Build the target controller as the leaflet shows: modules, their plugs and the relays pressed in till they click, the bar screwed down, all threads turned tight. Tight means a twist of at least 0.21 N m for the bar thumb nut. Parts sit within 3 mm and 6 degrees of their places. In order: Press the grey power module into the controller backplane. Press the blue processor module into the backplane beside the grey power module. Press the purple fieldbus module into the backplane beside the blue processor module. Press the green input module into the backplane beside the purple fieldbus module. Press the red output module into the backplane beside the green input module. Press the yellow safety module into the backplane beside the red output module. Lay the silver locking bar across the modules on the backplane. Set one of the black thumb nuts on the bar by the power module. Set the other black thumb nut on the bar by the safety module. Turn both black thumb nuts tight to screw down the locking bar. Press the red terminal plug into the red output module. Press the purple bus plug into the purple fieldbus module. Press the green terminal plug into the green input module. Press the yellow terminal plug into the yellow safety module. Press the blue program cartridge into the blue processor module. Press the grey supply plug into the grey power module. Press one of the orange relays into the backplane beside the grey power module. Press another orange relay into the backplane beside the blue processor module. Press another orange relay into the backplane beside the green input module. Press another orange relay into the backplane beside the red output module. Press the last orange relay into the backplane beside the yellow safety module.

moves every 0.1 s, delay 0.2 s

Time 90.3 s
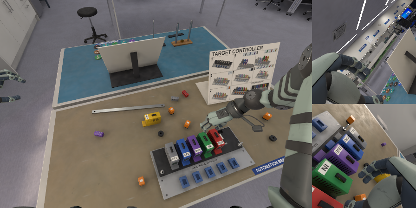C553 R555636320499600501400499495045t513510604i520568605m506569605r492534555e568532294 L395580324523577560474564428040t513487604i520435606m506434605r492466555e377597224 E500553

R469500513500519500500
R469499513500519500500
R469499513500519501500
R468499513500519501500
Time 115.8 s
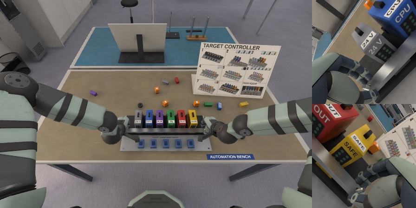C553 R559660330500600505500495600015t514523604i521550605m506550605r492536547e600555288 L463660329499600505499505400015t512477604i519449605m504450605r492463547e419561303 E500553

R499501499
hold
Rt502517495i498493498m499493497 Lt502486496i500506498m501509496
R499500499t501506499i499497499m500498499 L500500499t501495499i500502499m500503499
R499499499t500499500i500501500m500501500 L500499499t500501500i500499500m499500500
Lm499499500
R500499499t501499500i500501500m500501500 L500499499i500499500m500499500
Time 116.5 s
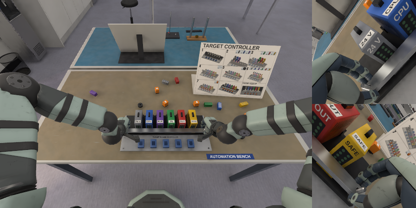C553 R559660330500600505501495600016t513522605i520551605m506551605r492536547e600555289 L463660329499600505499505400016t512478604i519449605m505450606r492463547e419561303 E500553

Ri500501500 Lt500500499i500499500m500499500
R500497499t501498500i500503500m500503500 L500496499t500502500i500497500m500497500
R501487499t500494500i500508500m500508500r500499502 L499486499t501506500i500493501m500491500r500501502
R503475498501500500500t499492500i500511500m500511500r500499504 L500473499t501509500i500489500m501488499r500502505
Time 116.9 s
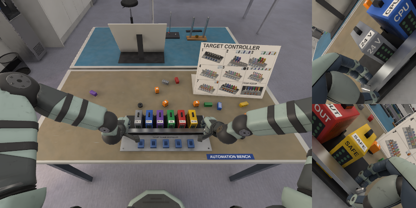C553 R559659330500600505501495600020t514520605i521553606m506553606r492536547e600555288 L464660329499600505499505400020t511480604i519447605m504447606r492463547e419560303 E500553

R508464497502499500500t499492500i500511500m500511500r500499504 L501459502t501506500i501490500r500502505
R515458495503498500500t499496500i499507500r500499505e522478464 L503452508r500502505
R522455494505497500500t499500500m499503500r500499504e530485451 L507457523499499499500m501498500r500501504
R525456494507496500500r500499504e536496441 L510468536
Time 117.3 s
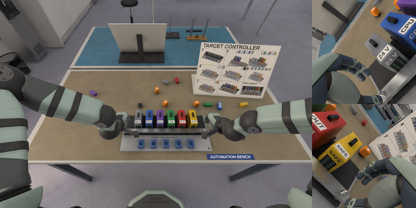C553 R564644329500600508499492600041t513512605i520565606m506565606r492535552e605546279 L464643332499600505499505400039t512487604i520436605m505436605r492466553e419549299 E500553

R522463495508496500500e534510442 L511482540499499500500t500503500i500496500m500496500
R518469496508496500500e531524445 L510493537499499500500t500506500i500493500m500493500
R515474496508495500500e520517453 L509499533
R510480496506496501500e496478478 L506499526
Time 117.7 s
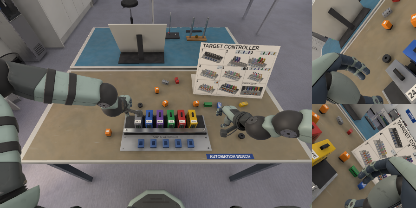C553 R573629328499598519493481598040t512513605i520566606m505566606r492534555e619550254 L468637348500600503501503400047t512491604i520430605m505431605r492466555e421545299 E500553

R507484496505497501500e468436506 L504499517500499500500
R507485497504499499500e460435515 L501500512
R507486499504499499500e475465506 L501501511
R506488499504499501500e490485497 L502500512
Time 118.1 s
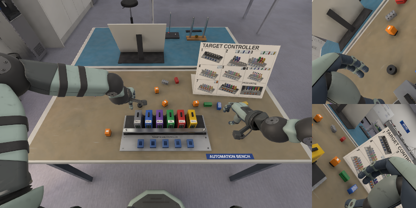C553 R577623327498597525489474596040t512513605i520566606m505566606r492534555e611532251 L471637356500600502502502400052t512493604i520428605m505429605r492466555e425547301 E500553

R508489497504498501500e491488498 L505499511500500500500
R508489497503498501500e488486501 L505500511
R506490498503498500500e487487503 L503500511500499499500
R506487498504498500500e485486503 L501503513
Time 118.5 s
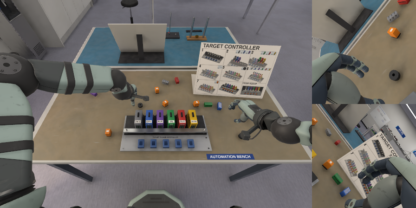C553 R579619327496595529487470595040t512513605i520566606m505566606r492534555e606526250 L472637361499600502502502400052t512493604i520428605m505429605r492466555e427548302 E500553

R513476496507496501500e477479503 L504514522499499500500
R522463494511494502500e473477501 L507527530499499500500
R528456493514493502500e477481500 L507537524499499500500
R528455493514493503500e486489499 L503539512
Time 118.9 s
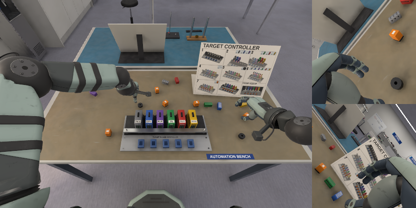C553 R585610326493592538483461591040t512513605i520566606m505566606r492534555e598518250 L475643370500600501504501400052t512493604i520428605m505429605r492466555e434555306 E500553

R527456492513493503500e494495499 L501533503500499500500
R526457492513493504500e500500499 L499525500
R523462493511493503500e504503499 L499513499
R520468494509495503500e505504500
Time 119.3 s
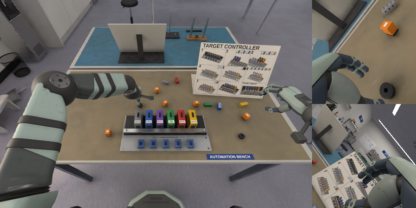C553 R596591324484583554476444579040t512513605i520566606m505566606r492534555e593514249 L476657373500600500505500400052t512493604i520428605m505429605r492466555e438565308 E500553

R515474496506497502500e504503500
R510481497504498502500e502502501
R505489498
hold
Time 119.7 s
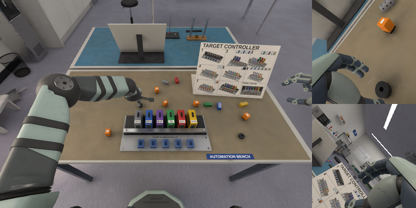C553 R603580323479577560474436572040t512513605i520566606m505566606r492534555e594515248 L476658373500600500505500400052t512493604i520428605m505429605r492466555e438566308 E500553

hold
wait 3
R497499499 L498500499
hold
hold
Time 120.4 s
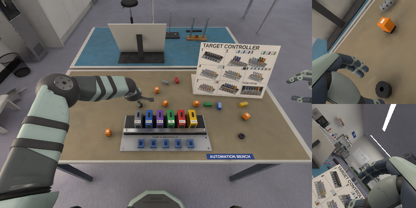C553 R604579323478577560474436572040t512513605i520566606m505566606r492534555e594515248 L476658373500600500505500400052t512493604i520428605m505429605r492466555e438566308 E500553

L498499499
hold
L499500498t500497500i500502500m500501500
L501508497t500495500i500505500m500505500
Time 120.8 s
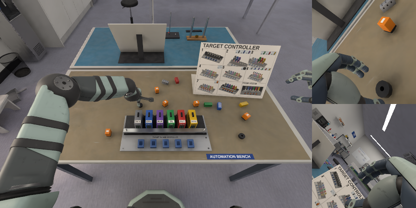C553 R603579323478577560474436572040t512513605i520566606m505566606r492534555e594515248 L475658373500600500505500400052t512493604i520428605m505429605r492466555e438566308 E500553

L501516496t500494500i500506500
L501519497t500495500i500505500m500505500
L501517498t500496500i500505500m500505500
L500511498t500496500i500505500m500505500
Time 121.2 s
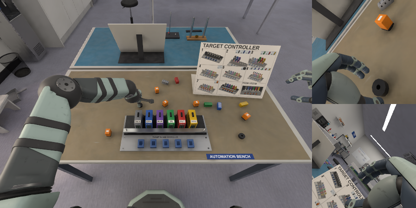C553 R603579323478577560474436572040t512513605i520566606m505566606r492534555e594515248 L476663372500600500505500400041t512488604i520434605m505433605r492466555e439570309 E500553

Lt500496500i500504500m500505500
Lt500496500i500505500m500504500
Lt500496500i500504500m500504500
Lt500496500i500504500m500504500
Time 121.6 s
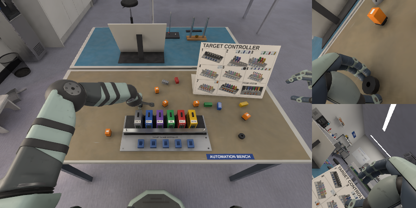C553 R603579323478577560474436572040t512513605i520566606m505566606r492534555e594515248 L476666372500600500505500400031t512483604i520439605m505439605r492466555e440572309 E500553

Lt500496500i500504500m500504500
Lt500501500i500504500m500504500
Lt500498500i500501500m500501500
Lt501492498i499502499m500502499r500500499
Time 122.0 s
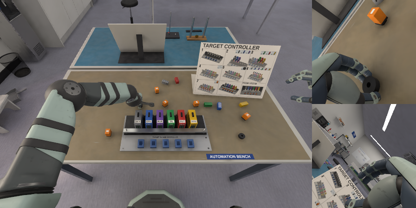C553 R603579323478577560474436572040t512513605i520566606m505566606r492534555e594515248 L476666372500600500505500400026t512482605i520444605m505443605r492466555e440572309 E500553

Lt502485497i499504499m500503499r500500497
Rt500499500m500501500 L499498499t501485496i499505498m500505498
R499501499t500496500i500504500m500504500 L499488499t501486497i499507499m500507498
R499506499499499499500t500494500i500506500m500506500 L499475498i499508498r500500498
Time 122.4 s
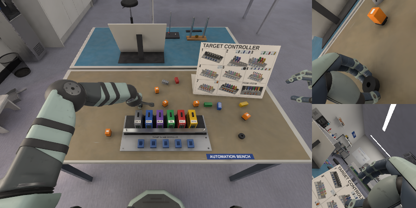C553 R603579323478577560474436572040t512513605i520566606m505566606r492534555e594515248 L476666372500600500505500400024t513479604i520443605m505443605r492466553e440572309 E500553

R500521499496497498500 L495463494r500500498e485477496
R501537499493494496500 L489458487500501500500r500500498e478470493
R502547500490492495500 L480461478
R502549501488491494500 L474468469500501500500r500499498
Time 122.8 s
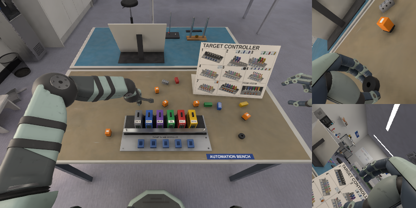C553 R604588323478580555469440574051t512508605i520571606m505571606r492534555e597518252 L474653370500600500505500400023t513479604i520443605m505443605r492466550e434562307 E500553

R501549501488491493500 L469476463
R500549501488491493500 L467481461500501500500
R500549501488491493500 L467484461499502500500r500499498
R501549501488491492500 L467485460499502500500
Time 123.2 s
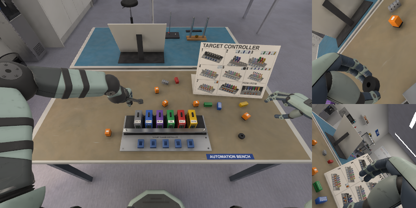C553 R605609323479590538454457578051t512507605i520571606m505571606r492534555e602527262 L462642356500600501503501400023t513479604i520443605m505443605r492465549e418550300 E500553

R501550501489491492500 L466485460500502500500e457491469
R501549501489491492500 L467485461e458495466
R501549501489491491500 L469485464
R501548501490491491500 L473487469499501500500
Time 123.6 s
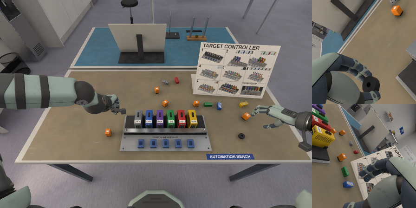C553 R606631323485597519440476576051t512507605i520571606m505571606r492534555e604538273 L449636340500600501501501400023t513479604i520443605m505443605r492465547e401546287 E500553

R500544501490491491500 L479490475
R500538501491492491500 L485493481
R500530501493494493500 L491496489
R500522500496497496500
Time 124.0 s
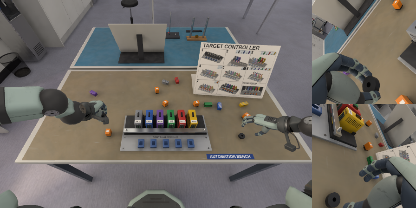C553 R607650324496600504429495570051t512507605i520571606m505571606r492534555e603549283 L440631330501600500500500400023t513479604i520443605m505443605r492465547e390546275 E500553

R500512499499499498500
hold
hold
hold
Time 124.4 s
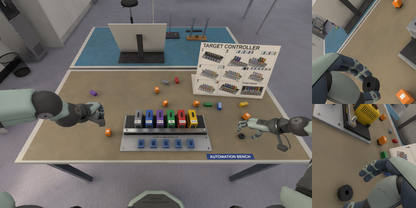C553 R607656323500600500427500568051t512507605i520571606m505571606r492534555e602553286 L439631328500600500500500400023t513479604i520443605m505443605r492465547e389546273 E500553

hold
hold
R499510501t500502500i500498500m500497500
R498520501499499500500t500504500i500496500m500495500
R499524501i500496500m500495500
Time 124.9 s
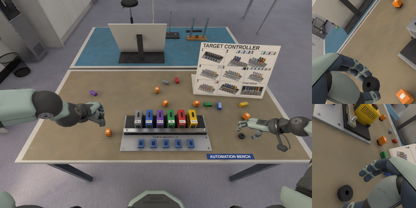C553 R607657324500600501427500568051t512508605i520571606m505571606r492534555e602555286 L439631329500600500500500400023t513479604i520443605m505443605r492465547e389546273 E500553

R500519500t500504500i500496500m500495500 L500499499
R500511499t500504500i500495500m500494500
Rt500504500i500495500m500494500
R499499499t500504500i500495500m500494500
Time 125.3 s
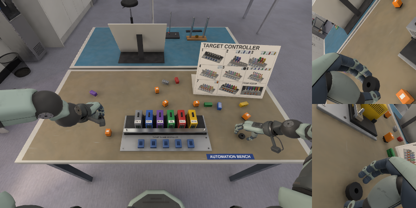C553 R607666324500600499426500567040t512512605i520566606m505564606r492534555e603562287 L439631328500600500500500400023t513479604i520443605m505443605r492465547e389546273 E500553

Rt500504500i500494500m500494500
Rt500505500i500494500m500494500
Rt500505500i500494500m500494500
Rt500506500i500494500m500494500
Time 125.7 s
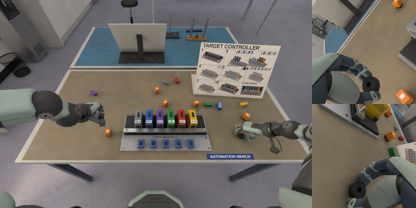C553 R607666324500600500426500568030t513516605i520560606m505558606r492534555e603562288 L439631329500600500500500400023t513479604i520443605m505443605r492465547e389546273 E500553

Rt500500499i500494499m500499499
Rt500504499i500498499m500497498 Lt500486496i500507498m500507497r500499500
Rt501510498i500497499m500495498r500500499
R499497499t501515497i499497499m500494498r500500497 L500498499
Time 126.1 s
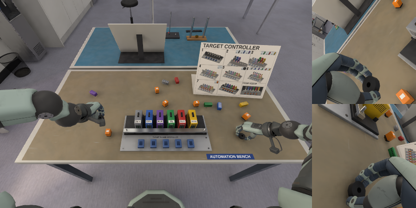C553 R607666324500600500426500568026t513516605i520554605m505555605r492534555e603562287 L439631329500600500500500400023t512479604i520443605m505443605r492464547e389546273 E500553

R495487500i499496499 L504492499
R488476500500501500500i499495499 L510488499
R472473502501503500500m500493498r500500498 L521500499
R457475504500505500500t500512498r500500498 L531517499
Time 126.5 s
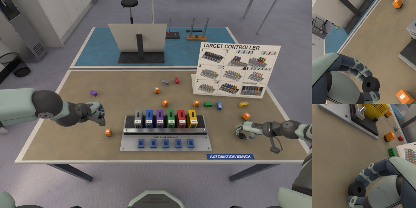C553 R606663324500600500426500568024t513519605i520555605m505555606r492534553e601557288 L440629329500600500500500400023t512479604i521444605m506443605r492464547e391544274 E500553

R448479506500508500500 L535529500
R444482507500511500500t501514497i499494498m500492497r500500498 L535533500500501499500e539514541
R443484506500514500500t501516496i499493498r500500498 L531531499e533517534
R445484504499515500500m500491497r500500498 L525527498e529518527
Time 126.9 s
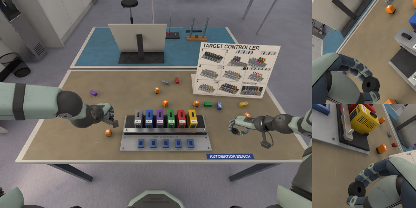C553 R585652327500600500435500576024t513519605i520555605m505555606r492534551e588543291 L455638329500600500499500400023t512479604i521444605m506443605r492464547e406544289 E500553

R449486503500513500500r500501498 L516521499500500500500
R455489502500510500500 L509518498t502486497i499506499
R468498502m499491496 L503511499
R479506502500503500500
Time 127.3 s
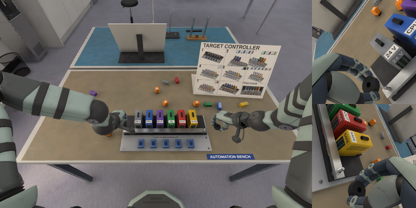C553 R566647328501600500448501586023t513519605i520555605m506555606r492535548e572534293 L462647329501600499499499400023t512479604i521444605m506443605r492464547e416550298 E500553

R491507501r500501499
hold
hold
R500499498
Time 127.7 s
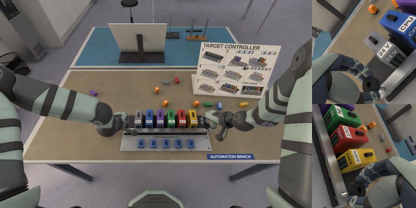C553 R559649329501600499452501588023t513519605i520555605m505555606r492536547e568535295 L463649328501600499499499400023t512479604i521444605m506443605r492464547e416551298 E500553

hold
R500502498500499500500 L499502499499500499500
R501505498 L499505499498499498500
R502507498500499499500 L499506498
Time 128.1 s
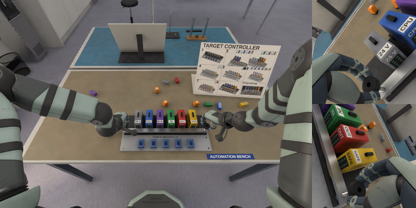C553 R559649329501600499452501588023t513519605i520555605m505555606r492536547e568535295 L463649328501600499499499400023t512479604i521444605m506443605r492464547e416551299 E500553

R501505498 L499505498
R500504499 L500504499499500500500
R500503499 L500503499t503486496i498507498
R500502500 L500502499500500500500
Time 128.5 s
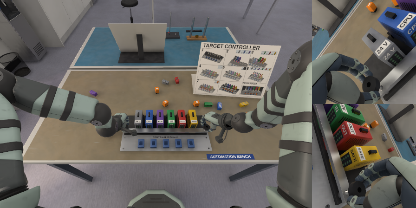C553 R559652328501600499451501587023t513519605i520555605m505555606r492536547e569537296 L462652328502600497500497400023t512479604i521444605m506443605r492464547e415553299 E500553

R500501500 L499501500
R500501499 L499501500
R500502498 L500502499
hold
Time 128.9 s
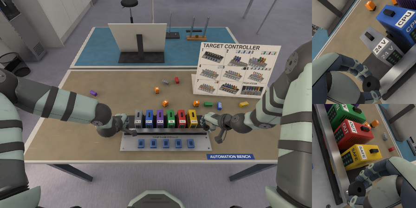C553 R559653329501600499451501587023t513519605i520555605m505555606r492536547e569538297 L462653328502600497500497400023t514479604i520443605m506444605r492464547e415554299 E500553

Lt500486496m499506498
hold
hold
hold
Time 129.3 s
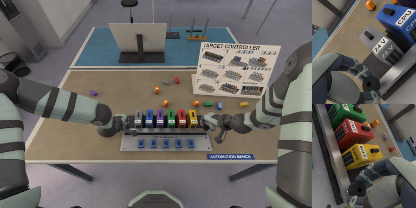C553 R559653329501600500451501587023t513519605i520555605m505555605r492536547e569538297 L463653328502600497500497400023t513479604i520443605m505444605r492464547e415554299 E500553

L500500499
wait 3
R500503499499500501500t502523493i498490497m500489496 L500502498501500499500t501480494i499510497m500509497
R500506499498500502500t503524492i498489496m500488495 L500504498502500498500t501478494i499511497m500510497
R500506499498500502500 L500505498t501478493
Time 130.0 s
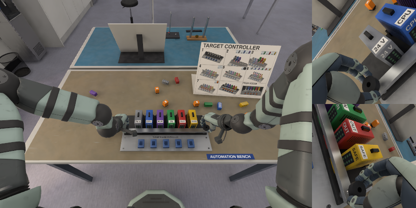C553 R559653329501600500451501587023t513519605i520555605m505555605r492536547e570539297 L463654328503600497500497400023t513479604i520443605m505444605r492464547e415554299 E500553

R500504499i499488496 L500503498501500499500i499512496m500511496
R500502498501499503500 L500501498
R500500498502499505500 L500500498500500498500
R500499498502501504500 L500500498500502499500i498511497
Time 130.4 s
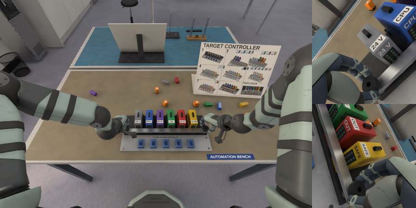C553 R559655329499600498451502587022t513520604i520554605m505555606r492536547e572541298 L463655328505600499500499400022t512479604i520444605m505443605r492464547e414556299 E500553

R499499498501506501500 L500500498500507499500
R499499498499519500500t501520494i498490497m499489496 L500500498501519500500e482497489
R499499498498531500500t501518495i498491497m499490496 L500500498502531500500e482489486
R500499499498537500500t502521494i498490497m500488496 L500500498503538500500e486488487
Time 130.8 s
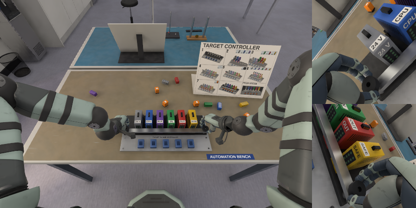C553 R559656329495600500456498590022t513520604i521554605m505555606r492536547e572541298 L462656328506600499493499400022t512478604i520444605m505443605r492464547e408556296 E500553

R500500498498537500500t503523493i498489496m500487495 L500499499503538499500
R500500498498537500500i498488496e458494502 L501499499503538499500
R500500498497538500500t504523493e467497501 L501499499503538499500
R500500498497540500500e472502502 L501499498503539500500
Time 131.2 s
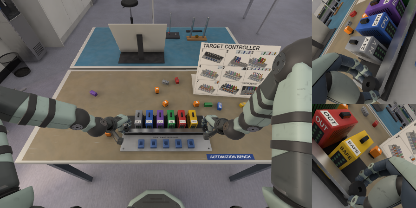C553 R560656329495600499505501600022t512520604i520555605m505556606r492536547e559538299 L463656328506600499445502416022t512478604i520444605m505443605r492464547e402554291 E500553

R501500498498541500500 L501499498503540500500
R501500497498544500500 L501499498503544500500
R501500497497549500500 L501499497503549500500
R501500497497553500500 L502500497503552500500
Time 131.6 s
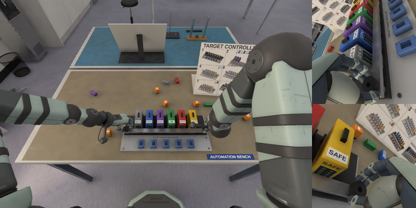C553 R560656329495600499558504582022t513520604i521554605m505555606r492536547e546539299 L463656328506600499409505459022t512479604i520444605m505443605r492464547e404554292 E500553

R501500497497555500500 L502500497503554500500
R500500497497553500500 L502499496503553500500
R500500497497554501500 L502500496503553500500
R500500497497554501500 L502500496503553500500
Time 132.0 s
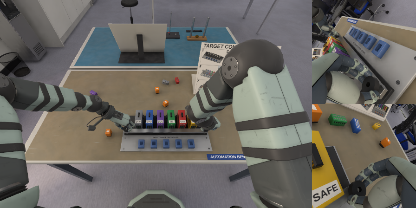C553 R561656329495600500598505522022t513520604i521555605m505555606r492536547e542543301 L463656328506600499405506531022t512479604i520444605m505443605r492464547e419554300 E500553

R500500497497554501500e512522510 L501500495503554500500
R500500497497553501500 L501500495503553500500
R500500497497553501500 L501500495503553500500
R500500497497544501500 L501500495502544501500
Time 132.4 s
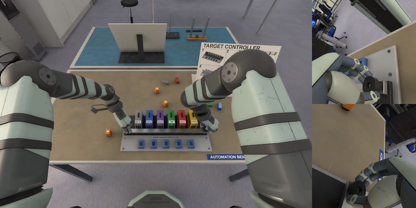C553 R560655328495600500580504440022t514520605i521554605m505554606r492536547e547550304 L463656327507600500461503592023t512480604i520445605m505445605r492464547e440555305 E500553

R500500497498530500500 L501500496501530501500
R499500497499516500500 L501500496501516500500
R499500498500506500500
L500500496500501500500
